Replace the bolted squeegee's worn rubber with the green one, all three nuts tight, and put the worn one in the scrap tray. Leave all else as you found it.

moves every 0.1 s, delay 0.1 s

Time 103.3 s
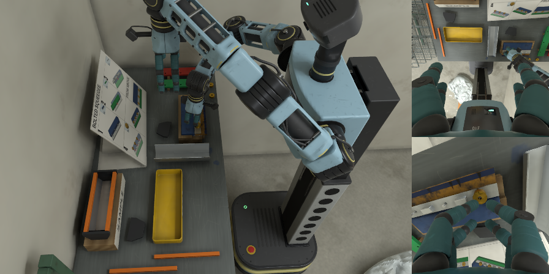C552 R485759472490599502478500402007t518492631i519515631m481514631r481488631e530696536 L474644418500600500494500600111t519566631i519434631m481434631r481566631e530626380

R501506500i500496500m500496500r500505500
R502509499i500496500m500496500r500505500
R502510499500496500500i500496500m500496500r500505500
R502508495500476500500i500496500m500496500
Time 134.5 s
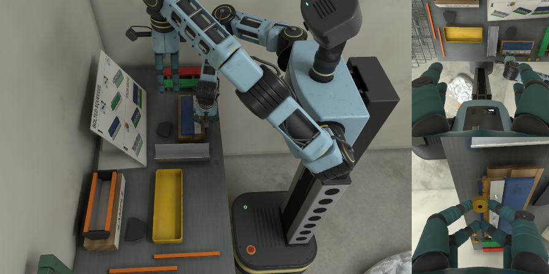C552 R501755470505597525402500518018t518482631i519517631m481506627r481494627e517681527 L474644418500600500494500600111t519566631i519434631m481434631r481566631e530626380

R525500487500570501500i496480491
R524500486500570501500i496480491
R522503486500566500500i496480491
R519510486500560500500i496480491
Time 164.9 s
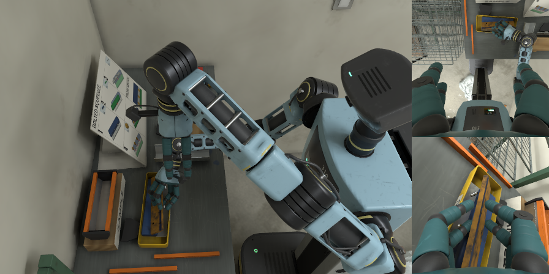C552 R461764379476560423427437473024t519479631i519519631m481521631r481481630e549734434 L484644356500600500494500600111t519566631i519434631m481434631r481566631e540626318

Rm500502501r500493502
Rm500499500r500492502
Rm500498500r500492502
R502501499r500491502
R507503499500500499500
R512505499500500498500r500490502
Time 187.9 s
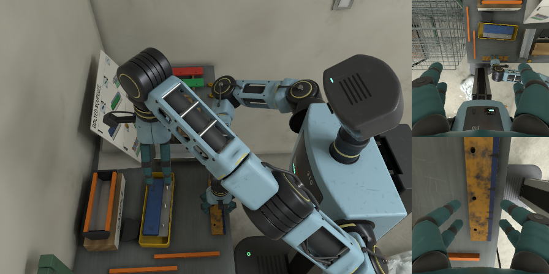C552 R509765381497600503599502510060t519462631i519538631m481539631r481462631e518699454 L474644352500600500495500600111t519566631i519434631m481434631r481566631e530626314

R454473498500454499500
R441488499500439498500
R434497500500432498500
R433500502499429498500
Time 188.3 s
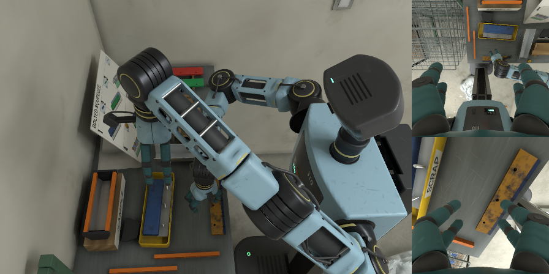C552 R492759380499600501577500564060t519462631i519538631m481538631r481462631e514692452 L474644352500600500495500600111t519566631i519434631m481434631r481566631e530626314

R434501505499430499500
R443501507499439499500
R455501507500452500500
R472500505500469501500
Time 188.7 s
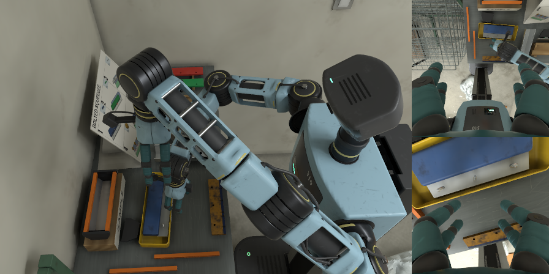C552 R472760382501600500516500599060t519462631i519538631m481538631r481462631e510690447 L474644352500600500495500600111t519566631i519434631m481434631r481566631e530626314

R486500503500484501500
hold
hold
hold
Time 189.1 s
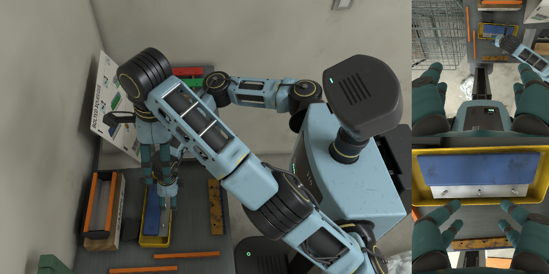C552 R468760383500600500502500600060t519462631i519538631m481538631r481462631e510689446 L474644352500600500495500600111t519566631i519434631m481434631r481566631e530626314

hold
hold
hold
R501499498
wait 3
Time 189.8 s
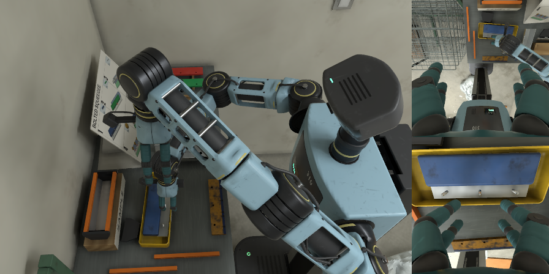C552 R468760383500600500503500600060t519462631i519538631m481538631r481462631e510689446 L474644352500600500495500600111t519566631i519434631m481434631r481566631e530626314

hold
R501508499t500509500i500490501m500491500r500509500
R500516499500499500500t500512500i500488501m500488500r500512500
R500521499t500512500i500488501m500488500r500512500
R500521499500498500500t500512500i500488500m500488500r500513500
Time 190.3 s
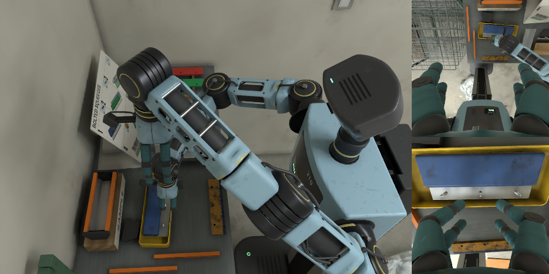C552 R468764383500600500502500600039t519473631i519528632m481529631r481471632e510691445 L474644352500600500495500600111t519566631i519434631m481434631r481566631e530626314

R500518499t500508500i500488500m500488500r500512500
R501516499t500505499i500491498m500492499r500508498
R501513499t500504500i500495500m500496500r500505500
R501512500t500506498i500492497m500493497r500508497
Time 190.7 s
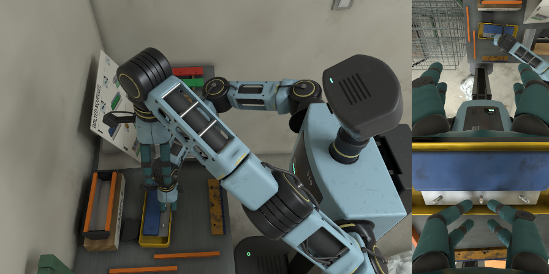C552 R468770382500600500500500600020t519482631i519517631m481519631r481482631e510693443 L474644352500600500495500600111t519566631i519434631m481434631r481566631e530626314

R501508500t500511496i500484494m500484494r500517494
Rt500503500i500495499m500495499r500505499
Rt500496502i500505502m500504502r500495502
Ri500510504
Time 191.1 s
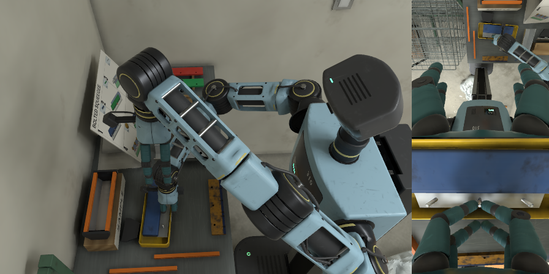C552 R468772383500600500501500600008t519487630i519511629m481511629r481490629e510694443 L474644352500600500495500600111t519566631i519434631m481434631r481566631e530626314

Ri500507502
Rt500499500i500503501
hold
R500499500
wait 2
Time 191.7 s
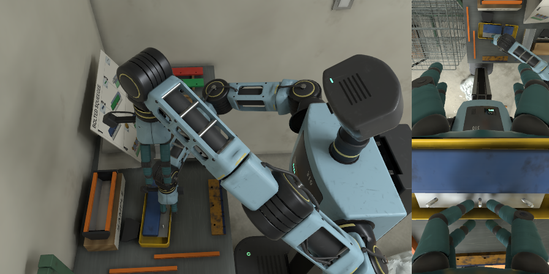C552 R468772383500600500501500600018t519483631i519517631m481516631r481484631e510694443 L474644352500600500495500600111t519566631i519434631m481434631r481566631e530626314

hold
Rt500505500i500494499m500496500r500505500
hold
Rt500505500i500494500m500496500
Rt500505500i500495500m500496500r500505500
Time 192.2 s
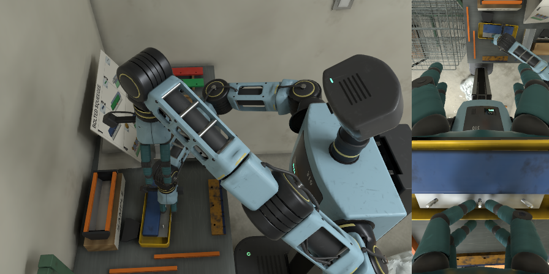C552 R467772383500600500501500600009t519488631i519513631m481513631r481488631e510694443 L474644352500600500495500600111t519566631i519434631m481434631r481566631e530626314

Rt500505500i500496500m500496500r500505500
Rt500501500i500495500m500496500r500505500
Rt500499500i500499500m500496500r500505500
Rm500496500
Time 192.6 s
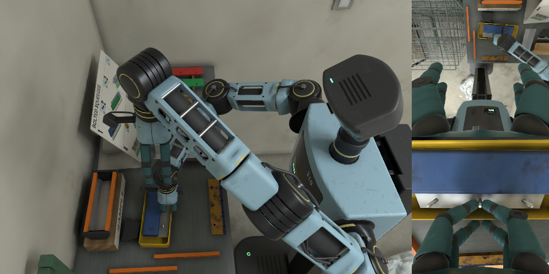C552 R468772382500600500501500600003t519490631i519509632m481509631r481493631e510694443 L474644352500600500495500600111t519566631i519434631m481434631r481566631e530626314

Ri500500499m500496500
Rt500508497i500489495m500491496r500509495
Rt500520490i500472484m500474484r500526483
Rt500529481i500460468m500462468r500539467
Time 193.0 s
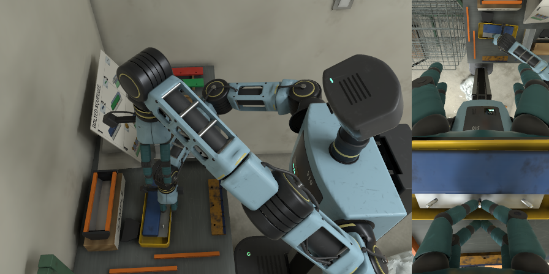C552 R468772383500600500501500600000t519491631i519507630m481506631r481495630e510694443 L474644352500600500495500600111t519566631i519434631m481434631r481566631e530626314

Rt500530479i500458464m500460464r500540463
Rt500526483i500462469m500463469r500537468
Rt499522486i500467472m500464470r500537469
Rt499524483i500464467m500461465r500539464
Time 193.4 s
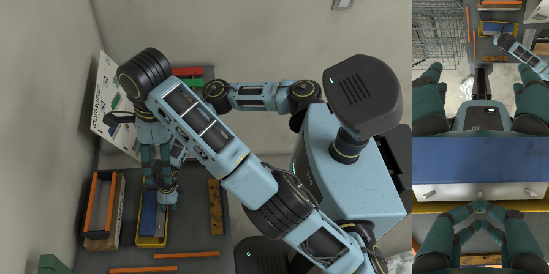C552 R467772383500600500501500600000t519496628i519503629m481505630r481496630e510694443 L474644352500600500495500600111t519566631i519434631m481434631r481566631e530626314

Rt500491502i500495496m500492494r500509493
Rt500484503i500511502m500512502r500489502
Rm500519505r500481505
Ri500512502m500519505r500481505
Rt500497500i500512501m500519503r500481504
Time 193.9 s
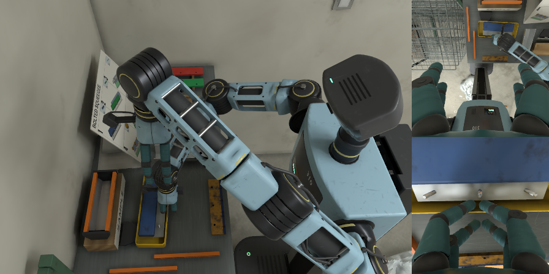C552 R467772383500600500501500600012t519482631i519510630m481517633r481485633e510694443 L474644352500600500495500600111t519566631i519434631m481434631r481566631e530626314

Ri500511501m500520502r500480502
Ri500512500m500520500r500480501
Ri500513500m500520499r500480499
Ri500510500m500520497r500480498
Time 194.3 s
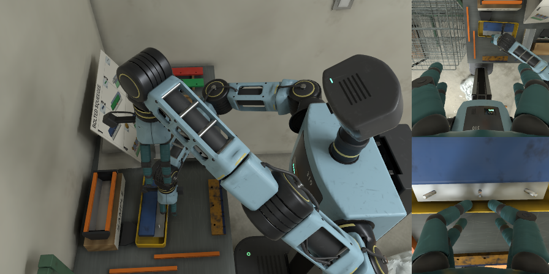C552 R467772383500600500501500600026t519480631i519523631m481540635r481462636e510694443 L474644352500600500495500600111t519566631i519434631m481434631r481566631e530626314

Ri500504501m500520496r500480496
Ri500495501m500520494r500480495
Ri500493501m500519493r500480493
Rm500515494r500483493
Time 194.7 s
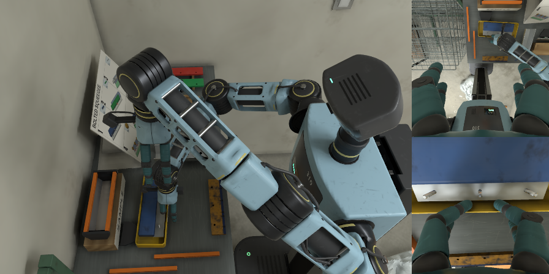C552 R467772383500600500501500600030t519480631i519527632m481563631r481439632e510694443 L474644352500600500495500600111t519566631i519434631m481434631r481566631e530626314

Rm500510496r500487495
R501500499m500507497r500491496
R497500499m500506497r500493497
R493501499m500506498r500494497
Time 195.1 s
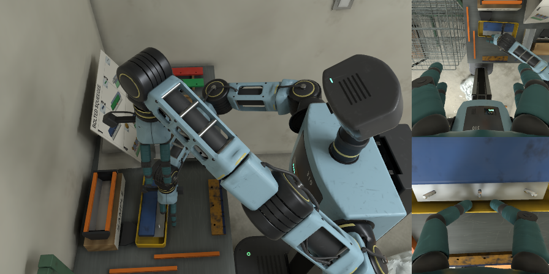C552 R467772383500600500501500600026t519480631i519522632m481576626r481424626e510694442 L474644352500600500495500600111t519566631i519434631m481434631r481566631e530626314

R489501499i500498500m500505498r500495497
R488502498m500504498
Ri500499501m500502499r500498499
R496500499
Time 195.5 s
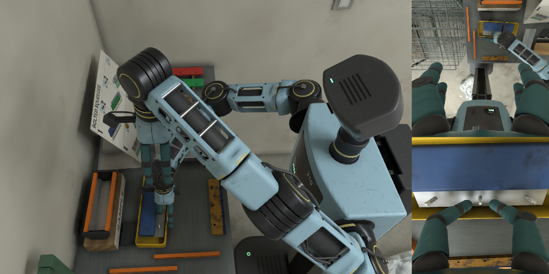C552 R464773382501600500501500600024t519480631i519521632m481582623r481418623e509695440 L474644352500600500495500600111t519566631i519434631m481434631r481566631e530626314

hold
hold
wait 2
R499501500
R498503500
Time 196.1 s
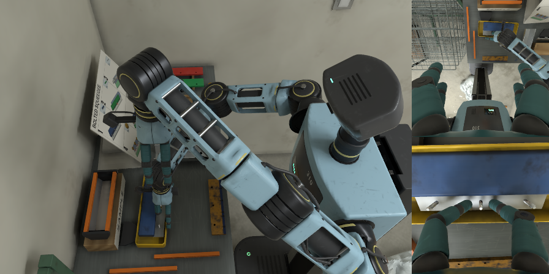C552 R463773382500600500501500600025t519480631i519521633m481583623r481418622e509695439 L474644352500600500495500600111t519566631i519434631m481434631r481566631e530626314

hold
R499502499
R500501500r500501501
hold
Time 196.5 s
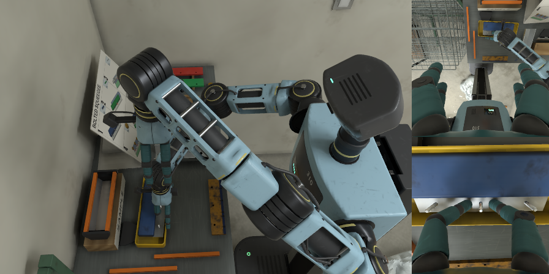C552 R462774382500600500500500600025t519480631i519521633m481583623r481417622e509695439 L474644352500600500495500600111t519566631i519434631m481434631r481566631e530626314

Rm500499500
Rm500500499r500502501
hold
R500501500
Rr500502501
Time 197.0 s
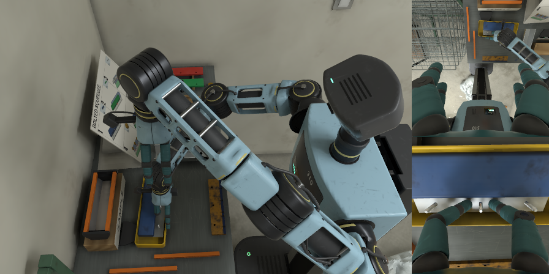C552 R462774382500600500500500600024t519480631i519520633m481582622r481418623e509695439 L474644352500600500495500600111t519566631i519434631m481434631r481566631e530626314

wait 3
Rt500517498i500484496m500499502r500498499
Rt500520496i500483495m500495504r500497499
Rm500494505
R501500499t500511496m500496503r500498499
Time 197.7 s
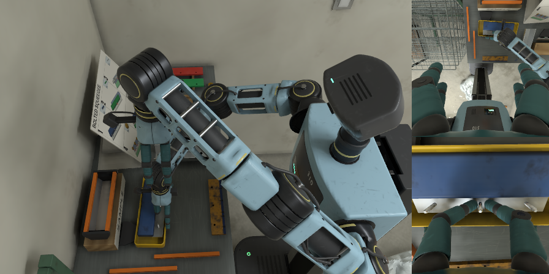C552 R462774382500600500501500600000t519494630i519510630m481580624r481416622e509696439 L474645352500600500495500600111t519566631i519434631m481434631r481566631e530626314

Rt500514494i500492497m500500501r500500499
Rt500518491m500504497r500494495
Rt500520488m500506494
Rt500498500m500506495r500503502
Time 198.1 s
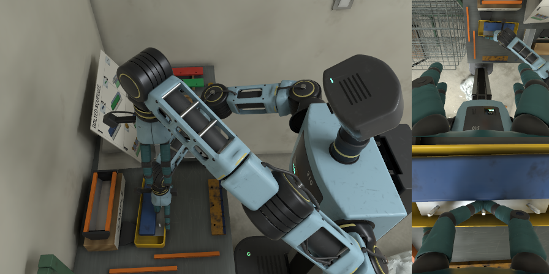C552 R462774382500600500501500600000t519502627i519511631m481581625r481414620e509696438 L474644352500600500495500600111t519566631i519434631m481434631r481566631e530626314

Rt500495501m500506495r500504503
Rt499493502m500503497
Rt499495501r500501500
Rt499497501m500499501r501499499
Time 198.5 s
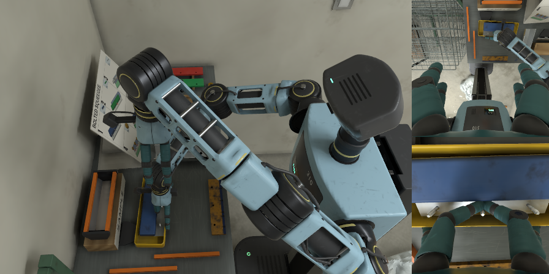C552 R462774382500600500501500600000t518497628i519508630m481586620r481416622e509696439 L474644352500600500495500600111t519566631i519434631m481434631r481566631e530626314

Rt500502500m500497502r501499499
hold
R501498499
R501496500
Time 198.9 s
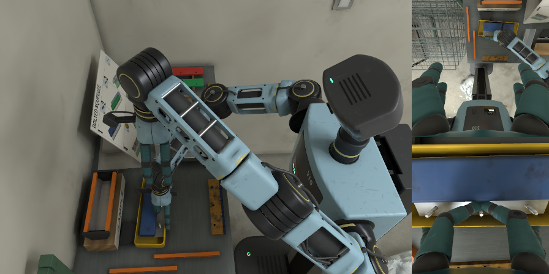C552 R462774382500600500501500600000t518496629i519507630m481583622r481415621e509696438 L474644352500600500495500600111t519566631i519434631m481434631r481566631e530626314

R501494500
R501493500t500505498m500499501
R501492499t501508496m500499502r500501501
R501492499t501511494m500497503r500502501
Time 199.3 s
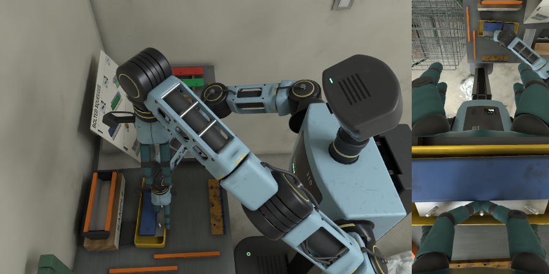C552 R462773382500600500501500600000t519498628i519507630m481583622r481415621e509695439 L474644352500600500495500600111t519566631i519434631m481434631r481566631e530626314

R501493499t501513493r500503501
R501495500t500512493
Rm500500499r500502501
Rt499509495m500501499
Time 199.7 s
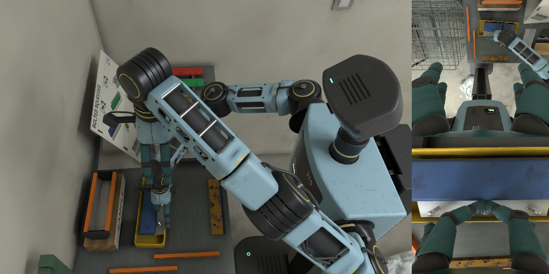C552 R462771382500600500501500600000t519502627i519511631m481580625r481418622e509694439 L474644352500600500495500600111t519566631i519434631m481434631r481566631e530626314

Rt499504497m500502498
Rt499500500
Rt499497501
Rt499496501
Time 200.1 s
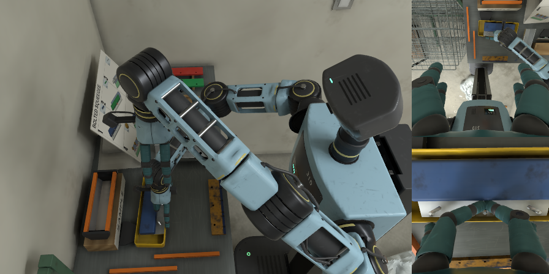C552 R462771382500600500501500600000t519500627i519510631m481582623r481419623e509694439 L474644352500600500495500600111t519566631i519434631m481434631r481566631e530626314

Rt499496501
Rt499499500
R501499497t500502499
R501499495t501506498
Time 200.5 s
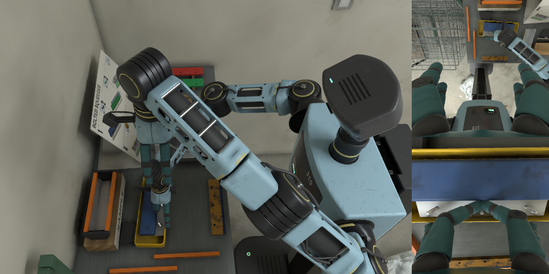C552 R462771382500600500501500600000t518497628i519507630m481582623r481419623e509694439 L474644352500600500495500600111t519566631i519434631m481434631r481566631e530626314

R502498493t501508497
R501498493t501510496
R501498493t501510496
R501499493
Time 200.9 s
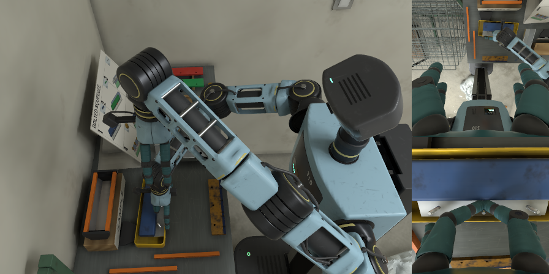C552 R462771380500600500501500600000t519501628i519510631m481582623r481419623e508694438 L474644352500600500495500600111t519566631i519434631m481434631r481566631e530626314

R501500494t499499500
R502499496t499497500
R502499498
Rt499499499
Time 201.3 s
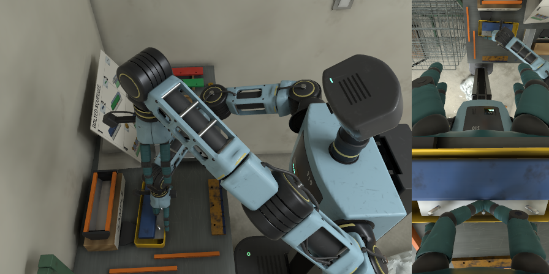C552 R462771379500600500501500600000t519498628i519508630m481582622r481419623e508695436 L474644352500600500495500600111t519566631i519434631m481434631r481566631e530626314

Rt499501498
Rt500503497
R501498500t500505497
R501499502t500507498
R501500504t500508498
R501502504
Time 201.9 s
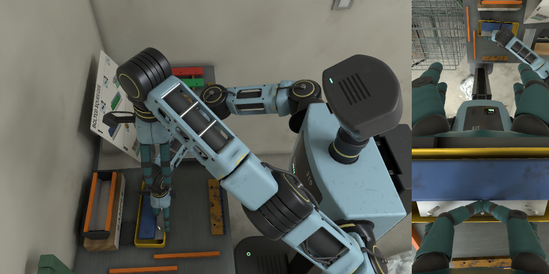C552 R462771379500600500501500600000t518499627i519508630m481582623r481419623e508695437 L474644352500600500495500600111t519566631i519434631m481434631r481566631e530626314

R502504502
R503506501
R505506500
R509503500
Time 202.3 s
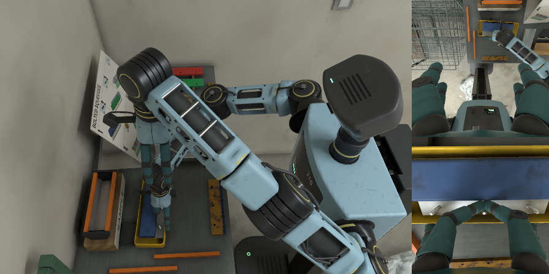C552 R462773380500600500501500600000t518501627i519510631m481582623r481419623e509695437 L474644352500600500495500600111t519566631i519434631m481434631r481566631e530626314

R514501500t500499500
R517500501t500498500
R519500501t500498500
R519500501t500499499
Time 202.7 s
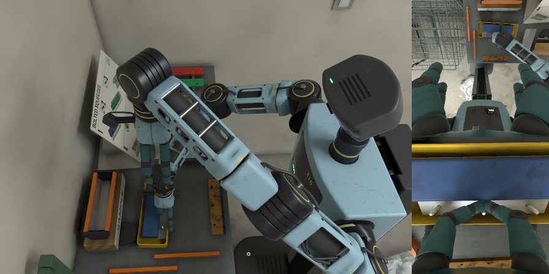C552 R466773380500600500501500600000t519499628i519508630m481582623r481419623e510695440 L474644352500600500495500600111t519566631i519434631m481434631r481566631e530626314

R519500500t500501499
R518500500t500503499
R518500500t500505499
R518500500t500507498
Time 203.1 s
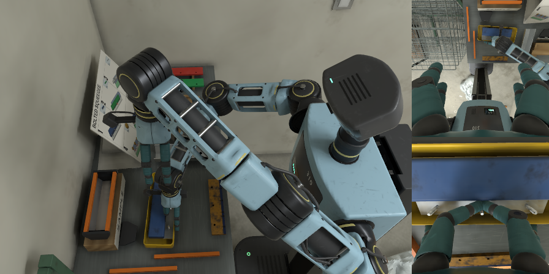C552 R472774380500600500501500600000t519498627i519507630m481582623r481419623e511695443 L474644352500600500495500600111t519566631i519434631m481434631r481566631e530626314

R516500501t500508498
hold
R507501500t500500499
R503500500t500498499
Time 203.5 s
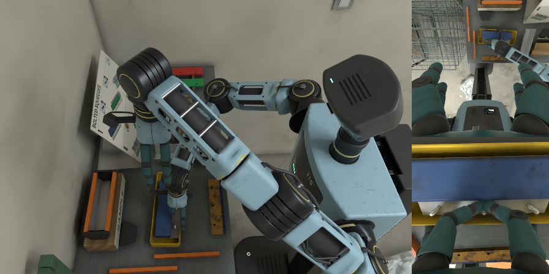C552 R476773381500600500501500600000t519501628i519510631m481582623r481419623e511695445 L474644352500600500495500600111t519566631i519434631m481434631r481566631e530626314

hold
Rt500499498
R501500499t500496502i500503501m500490506r500511506 Lt500498500i500502500m500502500r500497500
Rt500492504m500472508r500527508 L502510498500505500500t500488500i500512500m500512500r500488500
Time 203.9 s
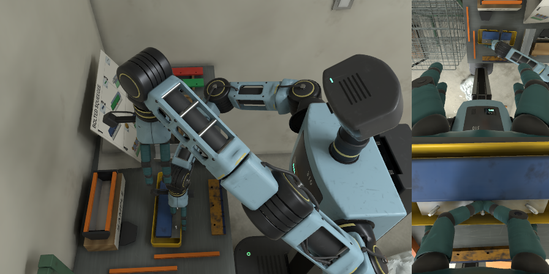C552 R476774381500600500501500600000t519498627i519508630m481582623r481419623e511696445 L474644352500600500495500600111t519566631i519434631m481434631r481566631e530626314

Rt500492504 L501525496500512500500t500488500i500512500m500512500r500488500
Rm500481504r500519504 L500545495500520500500t500489500i500511500m500511500r500489500
Rt500497501m500485501r500514501 L499561493500528500500t500489500i500511500m500511500r500489500
Rm500487500r500512500 L498572492501533500500t500489500i500511500m500511500r500489500
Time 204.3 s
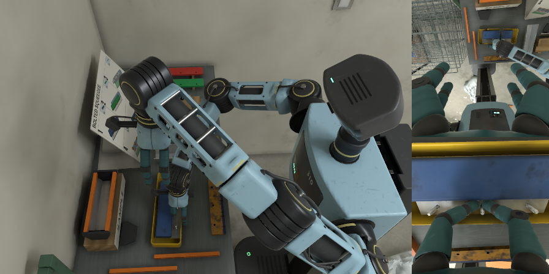C552 R476774381500600500501500600004t519491630i519511631m481556631r481445631e511696445 L474654351500600499509501600089t519552631i519447631m481447631r481553631e528626304

Rm500488500r500511500 L497576493501536500500t500489500i500511500m500511500r500489500e487517463
R501492500m500488500r500511500 L497578493501536500500t500489500i500511500m500511500r500489500e486521470
R501483500m500488500r500512500 L497579494501536500500t500489500i500511500m500511500r500489500
R501474500m500488500r500511500 L496579494501536500500t500489500i500511500m500511500r500489500
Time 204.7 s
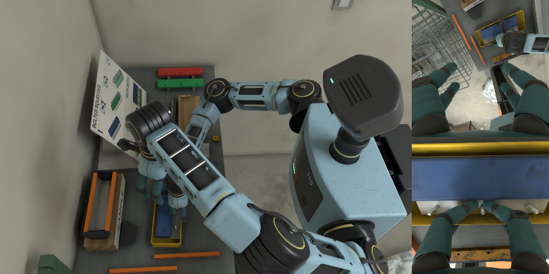C552 R476773381500600500501500600006t518489631i519512631m481541631r481458631e511695446 L472679349500600499547500588062t519538631i519460632m481460632r481540631e524632293

R501469500500501500500m500488500r500511500 L496579495501536500500t500490500i500512500m500512500r500488500
R500472501500504500500m500488500r500512500 L495578495500536500500t500495500i500505500m500505500r500495500
R498475504500509500500m500488500r500512500 L494578495500536501500t500496500i500506500m500506500r500494500e483534494
R493483513500522500500m500488500r500513500 L494578496500536501500t500495498i500507498m500507498r500493498e483536498
